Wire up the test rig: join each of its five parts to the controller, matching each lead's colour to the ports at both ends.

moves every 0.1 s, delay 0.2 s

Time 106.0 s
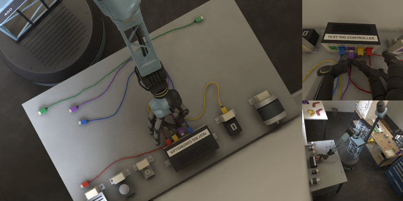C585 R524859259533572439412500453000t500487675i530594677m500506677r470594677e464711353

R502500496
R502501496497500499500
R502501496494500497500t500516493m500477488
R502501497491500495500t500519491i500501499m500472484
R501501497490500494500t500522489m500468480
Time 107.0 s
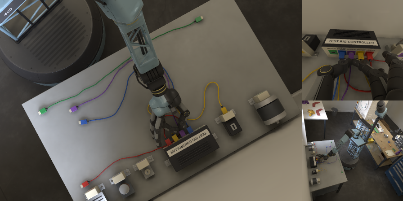C585 R525859256539557428412500452000t500487675i530595676m500506677r470594677e467717351

R505500489
R505501488
R504502488
R503502492
R502501497
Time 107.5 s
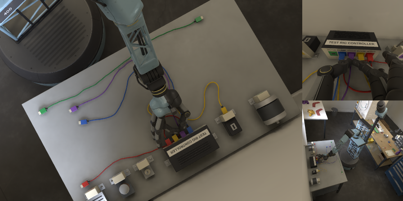C585 R525859256540557428412500452000t500488675i530595676m500507677r470594677e467717350

R500501500
R498500502
R497500502
hold
hold
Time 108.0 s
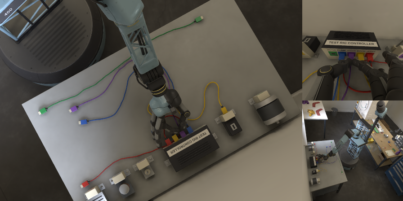C585 R525859256540556427412500452000t500488675i530595676m500506678r470594677e467717350

R499500499t500527485i500503499m500460472r500503498
R500500498t500513493i500514493m500480487r500515492
Rt500496499i500518490m500504498r500524485
R499499500t500490501i500521486m500514501r500521487
R497498503t500488502i500518487m500515502r500515489
R496496506m500511502r500509492
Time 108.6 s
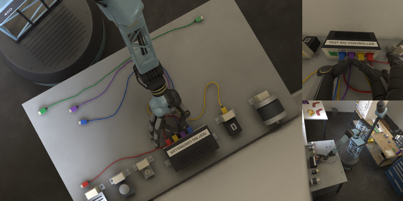C585 R525859256540556427412500452000t500487674i530609668m500508676r470612667e467717350

R496490508500501500500t500496501i500506495m500504501e499491513
R495483509500502501500t500499500m500501500r500503497
R493477510501504501500
R489475511501506501500r500501500
R483480510503510502500
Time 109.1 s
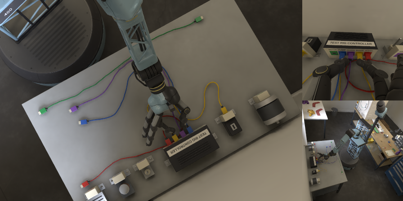C585 R524855259538556427411500453021t500477676i530624657m500521678r470624657e466714354

R478487510504513503500
R477494508505514503500
R476498506505514503500
R476500505506514502500
R477501505505514502500e503500518
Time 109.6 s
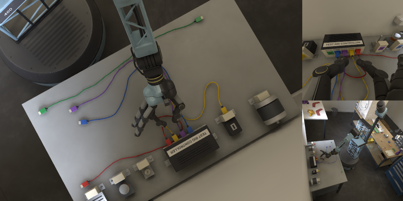C585 R513847264522562425404499471020t500477676i530624657m500521678r470625657e465707371

R476502505505513502500e496494500
R474503504505514502500e488488481
R469503504506517501500e483484470
R464503506506519501500e482484470
R460504507506520501500e484488474
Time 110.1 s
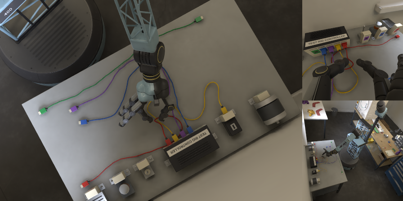C585 R501847267503569428400499494020t500477676i530624657m500521678r470625657e462703370

R459504507505520501500e487491478
R458504507504521501500e489493480
R457504507504521501500e490494482
R456505507503521500500
R455505507502521500500
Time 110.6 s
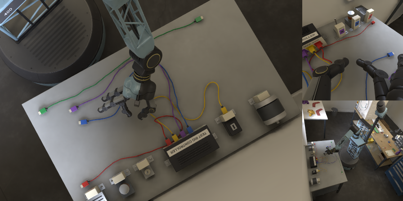C585 R480849270479574436404498528020t500477676i530624657m500521678r470625657e456698360

R454504506501521501500
R453504507501521501500
R451505507501522501500
R450506508501522502500
R449506507500521503500
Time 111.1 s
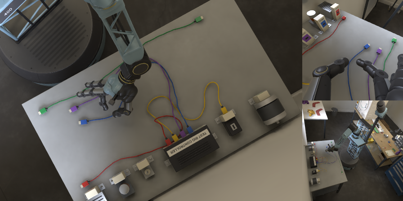C585 R460851274461576448418497557020t500477676i530624657m500521678r470625657e453697355

R451507507499520503500e500505487
R459508506500518502500e501507486
R470510504500516502500
R484512501501513501500
R494512500501511500500
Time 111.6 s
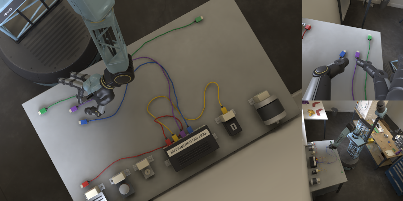C585 R434855279442574466445495583020t500477676i530624657m500521678r470625657e452699346

R499509499501507499500
R500505499501504500500
R499502500
R500501500500501500500
hold
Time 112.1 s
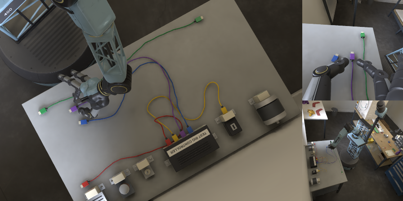C585 R431859279438574476457494590020t500477676i530624657m500521678r470625657e452703341

hold
hold
R499501500
R498502500500499500500
R497503499500497500500
R497505500500496500500
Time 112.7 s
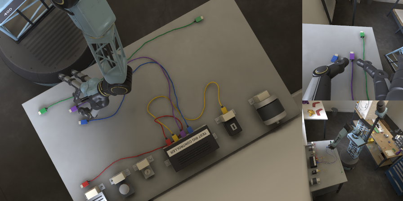C585 R431860279438574476457494590020t500477676i530624657m500521678r470625657e452703341

R496508500500495500500
R495511500500494500500
R496513500
R498513500500497500500
R500510500
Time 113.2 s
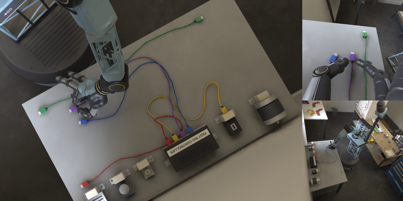C585 R429864279440574471451494587020t500477676i530624657m500521678r470625657e454705342

R500506500
hold
hold
Rt500503500m500496500
R500501501t500504500m500495500
Rm500495500
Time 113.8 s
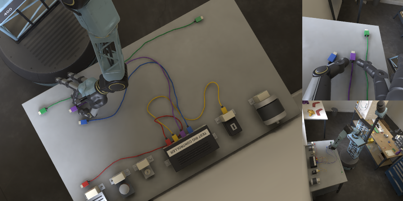C585 R429867279440574469449494586020t500478676i530624657m500521678r470625657e457708342

Rt500505500m500495500
Rt500505500m500495500
Rt500505500m500495500
Rt500505500m500495500
Rt500505500m500495500
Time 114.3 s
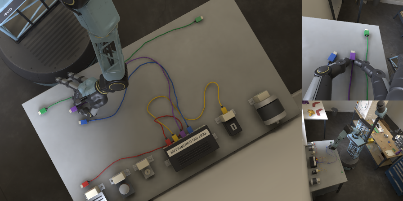C585 R429867279440574469449494586009t500481676i530624657m500514678r470625657e457708342

Rt500505500m500495500
Rt500505500
Rt500506500
Rt500512495i500497503m500481491r500498502
Rt500524487i500494505m500465478r500495505
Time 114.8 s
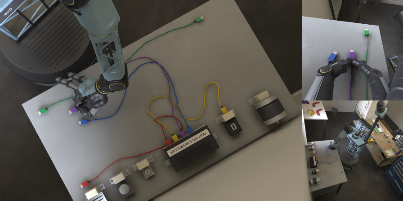C585 R429867279440574469449494586000t500487676i530624657m500508679r470625657e457708342

Rt500532480i500493506m500453465r500491507
Ri500492506r500492507
Rt500531481i500492506r500492506
Ri500492506r500492506
Ri500492505r500492505
